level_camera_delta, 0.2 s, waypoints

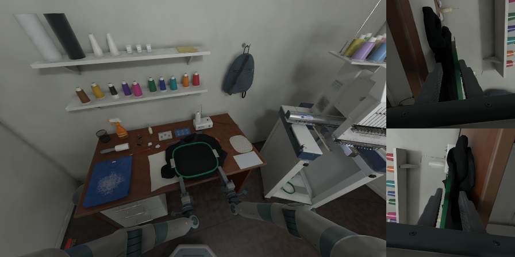R 188 868 489, -26 4 96, 1 100 -4, 34. L -83 867 414, -27 4 96, 0 -100 4, 35. Base. Head 0 43. Camera 869, 0 68 73, 100 0 0

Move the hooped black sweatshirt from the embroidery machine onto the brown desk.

R506491453500501500500 L502492454501502500500 B500500500
